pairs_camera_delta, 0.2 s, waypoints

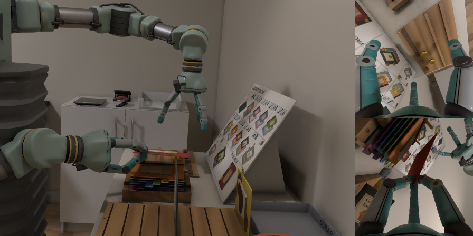R -84 80 901, 85 8 52, 8 -100 2, 0, tips 0 -8 146, 5 4 146, -6 4 145. L 33 9 1157, -7 98 18, -100 -6 -4, 142, tips 0 83 146, 70 -41 147, -71 -41 147. Base. Camera 1168, 6 -98 -18

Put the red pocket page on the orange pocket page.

R: position x=-1 y=+1 z=+3 rotation rx=+0.5 ry=-1.2 rz=-0.2 grip=+23 thumb thumb_x=+0 thumb_y=+23 thumb_z=-15 index index_x=-23 index_y=-16 index_z=-22 middle middle_x=+24 middle_y=-16 middle_z=-21 | L: position x=+0 y=+4 z=+1 rotation rx=+0.1 ry=+0.0 rz=+0.0 grip=-13 thumb thumb_x=+0 thumb_y=-14 thumb_z=+0 index index_x=-9 index_y=+5 index_z=+0 middle middle_x=+9 middle_y=+5 middle_z=+0 | base forward=+0 left=+0 turn_left=+0.0
